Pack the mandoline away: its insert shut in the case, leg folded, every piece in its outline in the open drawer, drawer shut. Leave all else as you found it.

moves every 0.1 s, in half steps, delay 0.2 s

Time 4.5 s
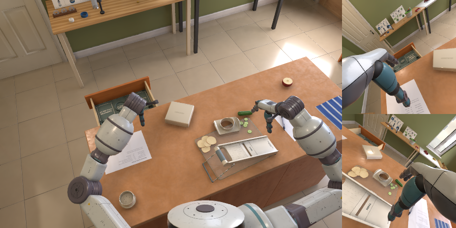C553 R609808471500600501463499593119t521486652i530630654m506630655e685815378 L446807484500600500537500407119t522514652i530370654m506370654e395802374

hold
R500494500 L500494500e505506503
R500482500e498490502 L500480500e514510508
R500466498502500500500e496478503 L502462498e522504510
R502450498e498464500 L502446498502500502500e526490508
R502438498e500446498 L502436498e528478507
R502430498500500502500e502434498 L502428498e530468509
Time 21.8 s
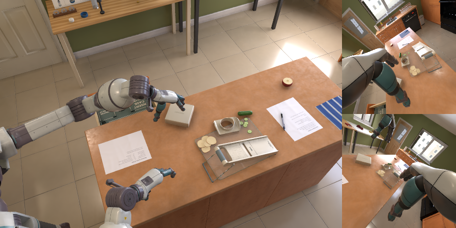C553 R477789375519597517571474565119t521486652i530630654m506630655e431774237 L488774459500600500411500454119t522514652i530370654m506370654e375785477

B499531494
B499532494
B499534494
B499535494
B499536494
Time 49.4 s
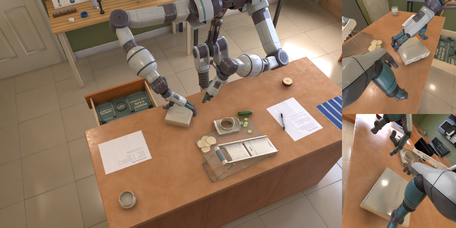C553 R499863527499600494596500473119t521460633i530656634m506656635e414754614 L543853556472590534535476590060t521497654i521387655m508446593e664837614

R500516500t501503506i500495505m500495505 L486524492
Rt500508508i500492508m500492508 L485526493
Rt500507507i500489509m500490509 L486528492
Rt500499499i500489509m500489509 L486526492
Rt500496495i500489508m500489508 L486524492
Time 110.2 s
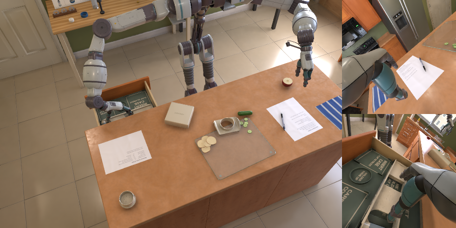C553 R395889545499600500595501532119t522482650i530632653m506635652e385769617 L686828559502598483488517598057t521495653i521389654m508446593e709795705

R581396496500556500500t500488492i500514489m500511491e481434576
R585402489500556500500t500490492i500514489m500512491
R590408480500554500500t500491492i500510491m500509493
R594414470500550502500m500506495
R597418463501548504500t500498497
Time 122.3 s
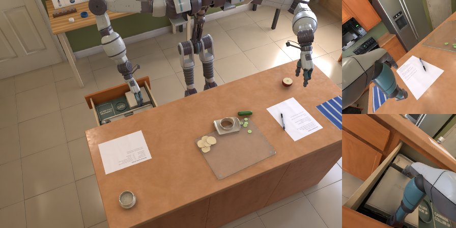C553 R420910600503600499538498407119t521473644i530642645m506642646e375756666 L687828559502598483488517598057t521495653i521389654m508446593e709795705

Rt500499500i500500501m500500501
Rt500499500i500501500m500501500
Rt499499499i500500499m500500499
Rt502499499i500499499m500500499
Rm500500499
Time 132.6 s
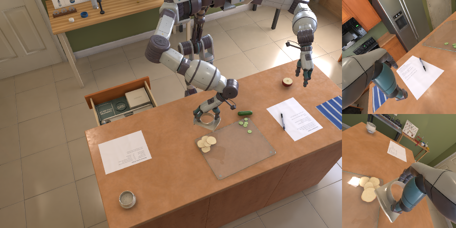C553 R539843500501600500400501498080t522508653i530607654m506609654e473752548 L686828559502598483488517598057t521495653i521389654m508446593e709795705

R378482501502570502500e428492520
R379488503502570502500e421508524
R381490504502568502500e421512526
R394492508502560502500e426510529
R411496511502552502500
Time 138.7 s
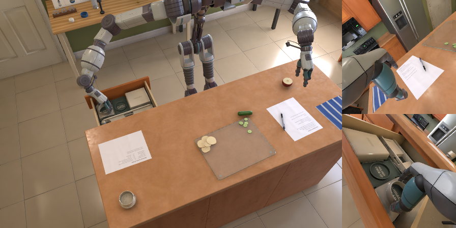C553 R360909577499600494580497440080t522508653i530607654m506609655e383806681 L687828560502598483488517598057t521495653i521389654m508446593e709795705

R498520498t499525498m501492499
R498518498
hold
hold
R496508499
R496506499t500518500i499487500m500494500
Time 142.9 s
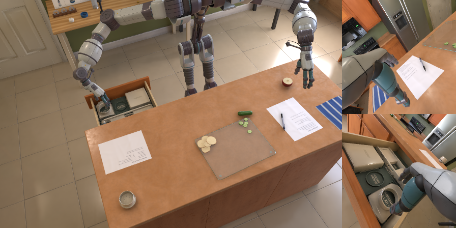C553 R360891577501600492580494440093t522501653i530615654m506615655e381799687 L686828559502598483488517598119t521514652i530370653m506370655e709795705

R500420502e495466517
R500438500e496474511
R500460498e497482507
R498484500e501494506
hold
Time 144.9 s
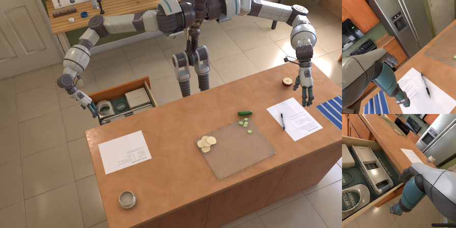C553 R349872539501600492580494440093t522501653i530615654m506615655e369790656 L675828523502599483488517598119t521514652i530370653m506370655e698795672

B514488500
hold
hold
hold
hold
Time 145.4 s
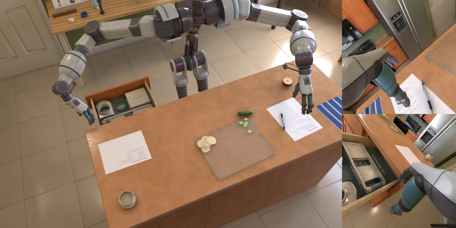C553 R346872528501600492580494440093t522501653i530615654m506615655e365790643 L672828513502599483488517598119t521514652i530370653m506370655e694795659

hold
hold
hold
hold
hold
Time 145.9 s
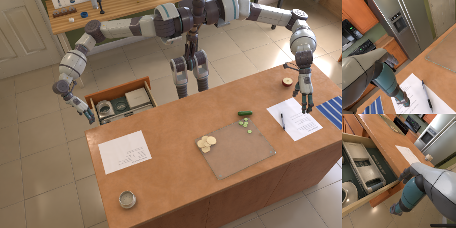C553 R346872529501600492580494440093t522501653i530615654m506615655e365790644 L672828513502599483488517598119t521514652i530370653m506370655e694795660

hold
R503498495500498500500
R515486479500484500500t500497500i500503500m500503500
R530472460500468500500t500494500i500506500m500506500
R550454437500450500500e483480412
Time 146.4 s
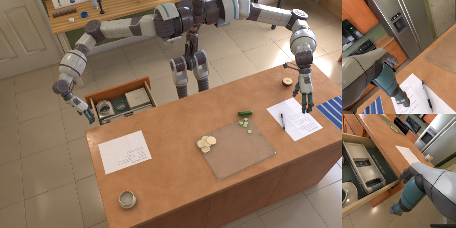C553 R346872529501600492581494441093t522501653i530615654m506615655e365790643 L672828514502598483488517598119t521514652i530370653m506370655e694795660

R564442422502438502500e482476385
R570436411502430502500e487470364
R571436409502428502500e493464353
R573446406504424501500e503454343
R574450402502422500500e514448335
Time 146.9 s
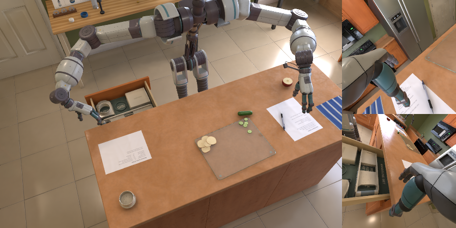C553 R360859511504600493599495486105t522495653i530620654m506621655e362785622 L673828514502598483488517598119t521514652i530370653m506370655e694794660

R572468400502422502500e527448325
R570488401504422501500
R568504399502424502500
R566516401500426502500
R553526418501436504500
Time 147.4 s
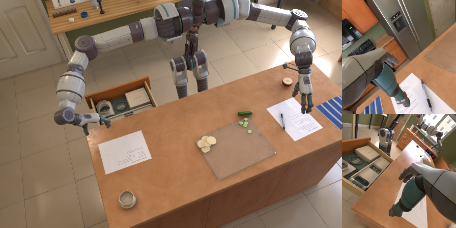C553 R378850487507600498586495551105t522495653i530621654m506621655e366773581 L672828514502599483488517598119t521514652i530370653m506370655e694795660

R542528436501450504500
R527526455500464502500
R520522464500472502500
R520522462498470502500
R526524451498464502500
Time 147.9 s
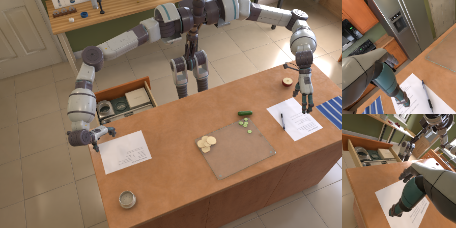C553 R390857470506600501554496584105t522495653i530621654m506621655e383765548 L673828513502599483488517598119t521514652i530370653m506370655e694795660

R535524431498448502500
R542518412498432502500
R542500403498420502500
R534476405498418502500
R523442411498418502500
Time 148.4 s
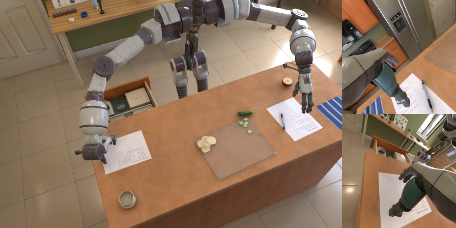C553 R397862454505600502513497599105t522495653i530621654m506621655e400767529 L672828514502599483488517598119t521514652i530370653m506370655e694795660

R514418416496420503500
R505400422496422503500
R502394427496426503500
R507400426496424503500e513436496
R515416424496420503500e504450501
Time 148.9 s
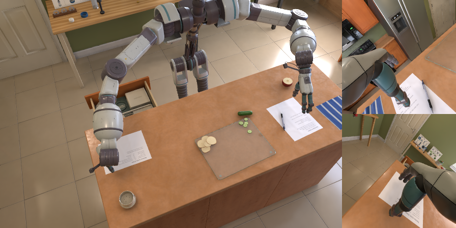C553 R402845433502600504446498584105t522495653i530621654m506621655e417762516 L672828514502598483488517598119t521514652i530370653m506370655e694795660

R527440422496418501500e499468504
R535464421496418501500e495484505
R543492420496416499500e492500503
R551514420496416499500
R561534420496416499500
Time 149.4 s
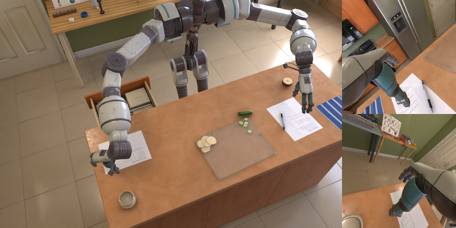C553 R408829414500600503405499530105t522495653i530621654m506621655e420752516 L673828514502599483488517598119t521514652i530370653m506370655e694795660

R570552421495418497500
R569560427495422497500
R561558433495430497500
R548546447495444497500
R534534462495460497500
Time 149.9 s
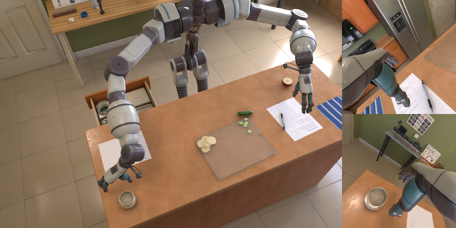C553 R423839395499600503408500461105t522495653i530621654m506621655e422756514 L673828514502599483488517598119t521514652i530370653m506370655e694795660

R519516480493478497500
R507506493
hold
hold
hold
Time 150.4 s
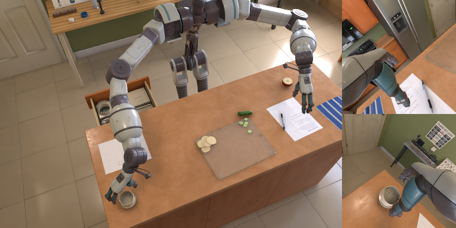C553 R430845388499600500420500440105t522495653i530621654m506621655e424759513 L672828514502598483488517598119t521514652i530370653m506370655e694795660

R503524493t500501500i500499500m500499500
R506546489
R507558491
R503550491500500500500
R501542496
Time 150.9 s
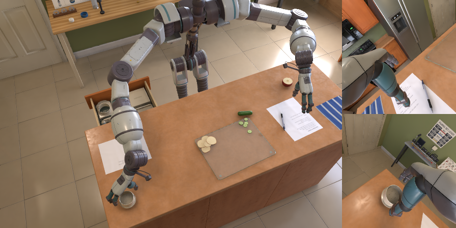C553 R430851387500600500420500440103t522496653i530620654m506620655e426762511 L672828514502599483488517598119t521514652i530370653m506370655e694795660

R500536500
R500520502
R500506500
hold
Rt500503500i500497500m500499500
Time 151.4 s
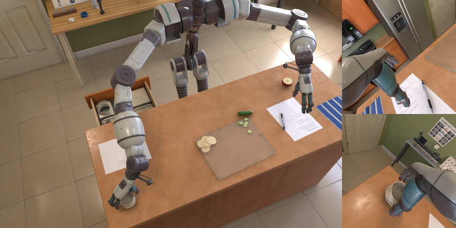C553 R431860386500600500420500440103t522496653i530619654m506620655e430767510 L672828514502598483488517598119t521514652i530370653m506370655e694795660

Rt500506500i500494500m500496500
hold
Rt500506500i500494500m500495500
Rt500505500i500494500m500495500
Rt499505500i500494500m500495500
Rt499505500i500494500m500495500
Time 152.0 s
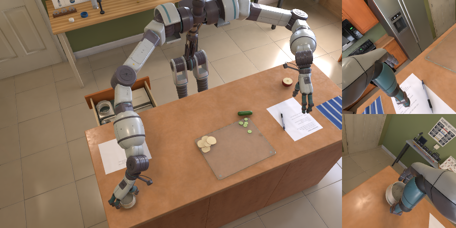C553 R431860386500600500420500440092t522503653i530613654m506616655e430767510 L672828514502598483488517598119t521514652i530370653m506370655e694795660

Rt500505500i500494500m500495500
Rt500505500i500494500m500495500
Rt500505500i500494500m500495500
Rt500505500i500495500m500495500
Rt500499500i500500501m500495500
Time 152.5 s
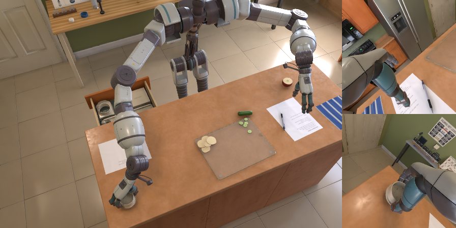C553 R431860386500600500420500440076t521510653i530604654m506608655e430767510 L672828514502598483488517598119t521514652i530370653m506370655e694795660

Rm500495500
Rm500495500
Rt500502500i500501499m500500499
Rt500509500i500497499m500499499
Rt501516499i500492499m500497499
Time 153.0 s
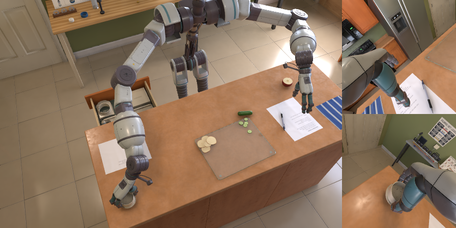C553 R431860386500600500420500440073t521509653i530603655m506601655e430767510 L672828514502598483488517598119t521514652i530370653m506370655e694795660

Rt501519499i500489499m500494499
Rm500493499
R500494500t501519499i499487499m500491499
R500488500
R500480500
R500480500
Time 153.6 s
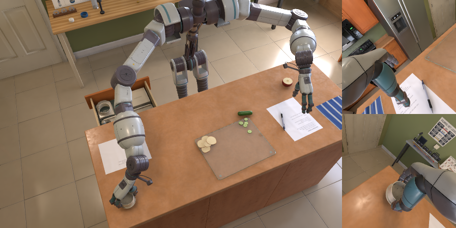C553 R431860386500600500420500440069t522513653i530602654m506602654e429767510 L672828514502598483488517598119t521514652i530370653m506370655e694795660

R500484500
hold
hold
hold
hold
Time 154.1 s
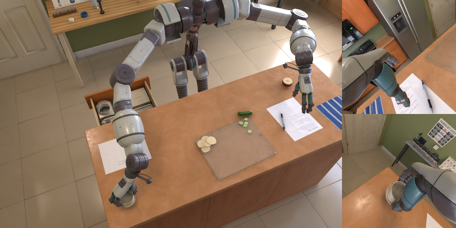C553 R431856386500600500420500440069t522512653i530601654m506601654e429766510 L672828514502598483488517598119t521514652i530370653m506370655e694795660

hold
hold
Rt500519498i500489499
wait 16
R500476500
R500454500e492472503
R500444500
R500456502
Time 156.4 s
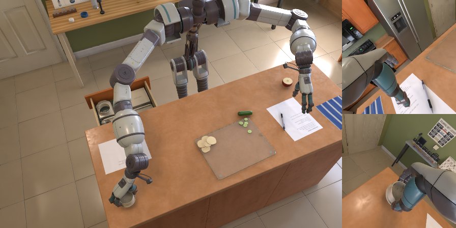C553 R431855386500600500420500440068t521512653i530601654m506601654e428765510 L672828514502599483488517598119t521514652i530370653m506370655e694795660

R500478502
hold
R500502498t499519498
R500500498
hold
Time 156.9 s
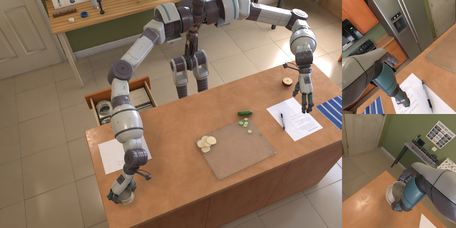C553 R431846386500600500420500440068t521512653i530601654m506601654e426760511 L673828514502598483488517598119t521514652i530370653m506370655e694795660

hold
hold
R500498502
hold
hold
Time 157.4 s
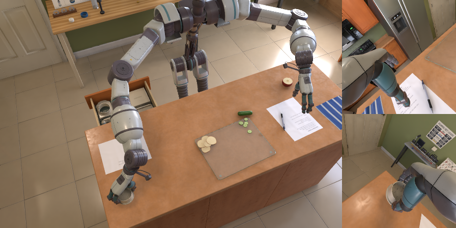C553 R431846386500600500420500440069t520512653i530601654m506601654e427760511 L672828514502598483488517598119t521514652i530370653m506370655e694795660

hold
B499500496
B495499484
B488498467
R494500503 B482497450
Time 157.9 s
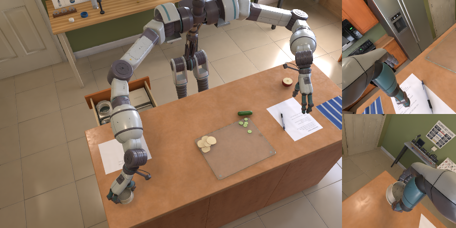C553 R429846387500600500420500440069t520512653i530601654m506601654e426760512 L672828513502598483488517598119t521514652i530370653m506370655e694795659

Rt502519498 B478497438
B475496430
B474496427
B475497429
B478498437
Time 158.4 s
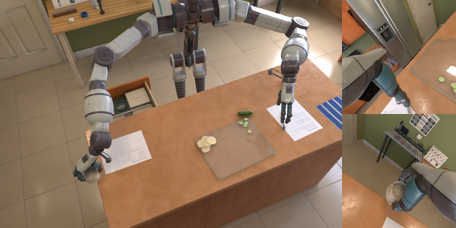C553 R375846420500600500410500457068t521512653i530601654m506601654e401760539 L638828496498599483508517598119t521514652i530370653m506370655e690795638

B482498449
B487498465
B494499482
B499500489
B503501481
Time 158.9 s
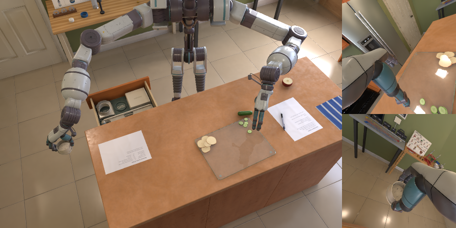C553 R333846460500600499403500474068t521512653i530601654m506601654e377760576 L605827487496599483525517595119t521514652i530370653m506370655e681795614

B504502463
B505503446
B505503434
B505503428
B505503427
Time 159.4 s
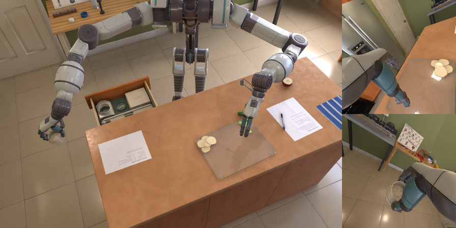C553 R313846480500600500401500486068t521512653i530601654m506601654e370760589 L586828476493598484536517592119t521514652i530370653m506370655e676795598

B506503431
B505503440
B504503452
B502502468
hold
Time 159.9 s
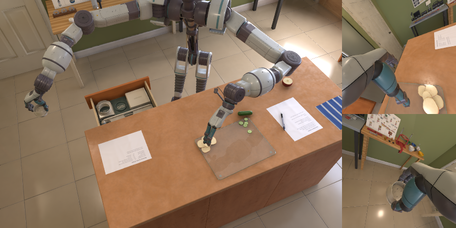C553 R277846531500600500400500509068t521512653i530601654m506601654e358760625 L542828463490599486557517581119t521514652i530370653m506370655e657795559

hold
hold
hold
hold
hold
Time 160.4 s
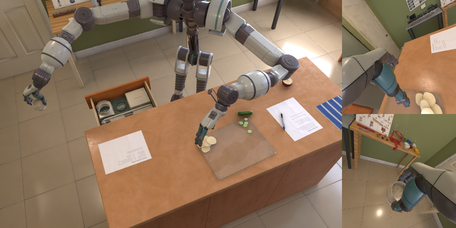C553 R273846540500600500401500513068t521512653i530601654m506601654e357760633 L535828462490598486560517578119t521514652i530370653m506370655e652795551

hold
hold
hold
hold
hold
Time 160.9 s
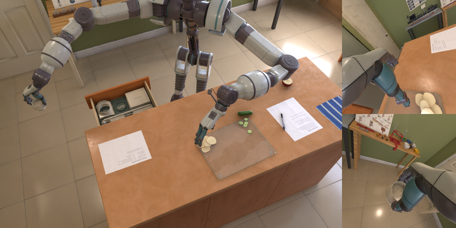C553 R272846541500600500401500513068t521512653i530601654m506601654e357760633 L534828462489598486560517578119t521514652i530370653m506370655e652795551

R524490496495496493500 L477492508511494506500t500492502i500508502m500503500
R551480491488494488500 L452482516522486512500t500488502i500511502m500507500
R577468489480490481500 L423470525536480520500t500486501i500513501m500510500
R593466486478488475500 L406468534547474524500t500488500i500511500m500511500
R603462484475486472500 L395464536551472528500t500492500i500503500m500511500
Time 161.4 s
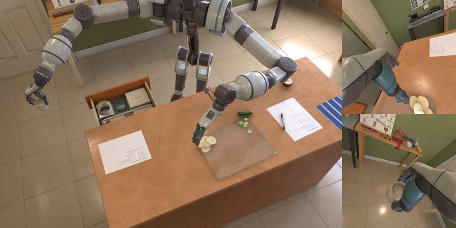C553 R279843539505600495401505510068t521512653i530601654m506601654e356758637 L528826464484599495554512583107t521505654i530379655m506374654e649796549

R604462482475486472500 L393464537553472527500t500498500i500503500m500505500e422524450
R604462482475486472500 L395466536553472527500t500498500i500503500m500505500e425522456
R604460480473486472500 L395466538551470528500t500497500i500501500m501500500e426524462
R604460482473486472500 L395468540551470528500t500490500i500503500m500502500e428530470
R602460482473486470500 L396468542551470528500t500499500i500501500m500502500e430532473
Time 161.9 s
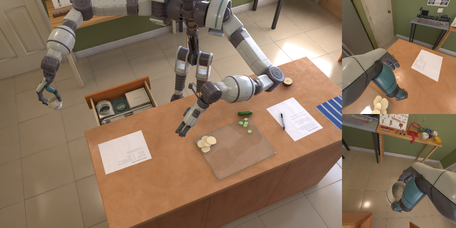C553 R306834534527593476404527495068t521512653i530601654m506601654e352756656 L501816475458585531532482593088t521496653i530388655m506386654e631803537

R602460482475486470500e498504545 L396468542551472528500t500496500i500504500m500503500e431534479
R602466482475486472500e499506539 L396474542551472528500t500505500i500500499m500502500e433538485
R606460478473484472500e498506537 L394470543552470530500e431540490
R604464480475486472500 L394470545554470529500i500498500e432544493
R604466480475486472500 L394472547554470529500
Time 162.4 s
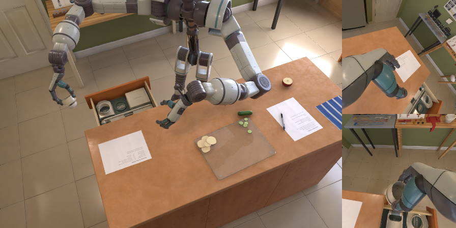C553 R332824528550578462413544476068t521512653i530601654m506601654e351757668 L473807487431553549518447583082t521492654i530391654m506389655e613811530

R604462480473486472500 L394470547551470528500
R604464480473486472500 L404474543547472526500
R604466480473486472500 L415476539541476523500
R604464478473486472500e499510508 L436482529532482519500
R606464478475486472500e500510500 L455488520522488512500
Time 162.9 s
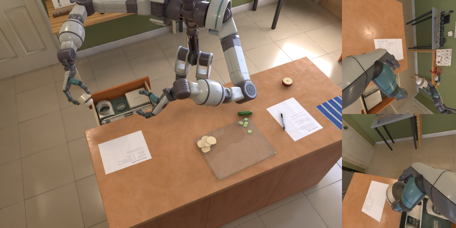C553 R359814523570555455429554456068t521512653i530601654m506601654e351760674 L447798498411512544516419556085t521494654i530389655m506389655e595822530

R606464478475486472500e499514496 L479496510511494506500
R606462478473486472500e500518490 L492496503
R606468478473486472500
R605464476473486472500
R601470476475486472500
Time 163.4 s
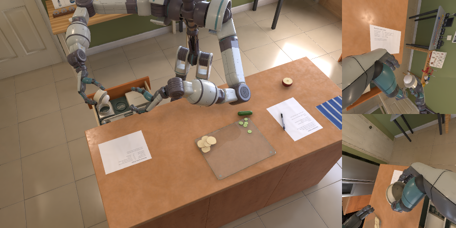C553 R387804518585528456448556436068t521512653i530601654m506601654e351763674 L439796502407500538518413546085t521495654i530389655m506389655e587828532

R592472478478488475500
R574476483482492481500
R551482489487494486500
R528492495492496491500
R510496498
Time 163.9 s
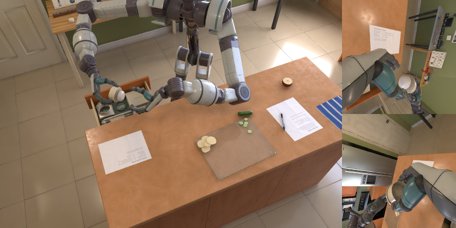C553 R409796513592504462465551421068t521512653i530601654m506601654e351771668 L439795501407500538519413546085t521495654i530389655m506389655e587828532

L500500500
hold
hold
hold
L485504509t500499500i500501500m500502500
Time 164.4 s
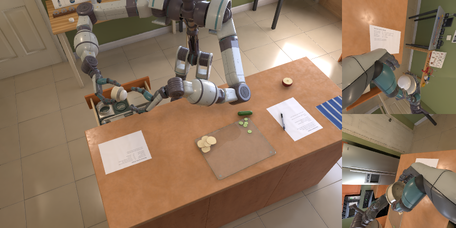C553 R411795512593500463468550420068t521512653i530601654m506601654e351773667 L439795501407500538519413546085t521495654i530389655m506389655e587828532

L471508517m500501500
L459510523t500494500i500504500m500502500
L459510521t500498500i500502500
L463506519t500496500i500503500m500503500
L468504516t500501500i501500500m500501500
L472500513
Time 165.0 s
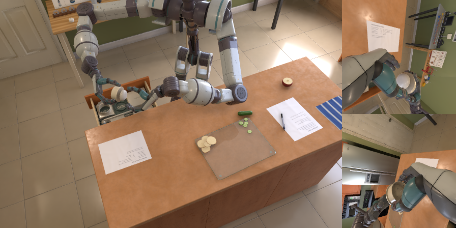C553 R411795512593500463468550420068t521512653i530601654m506601654e351773667 L432797505408500538519413546079t521491654i530392655m506391655e582829532

L475500510500500498500i500499500
L485500507
hold
hold
Li500501500m500502500
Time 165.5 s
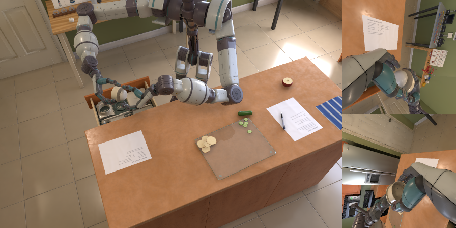C553 R411795512593500463468550420068t521512653i530601654m506601654e351773667 L425797508408501538518413547079t521492654i530392655m506392655e576829531

L500498500t500496500i500505500m500505500
hold
Li500505500m500505500
Rt500519498m501493499 Lt500497500i500505500m500505500
Lt500497500i500505500m500505500
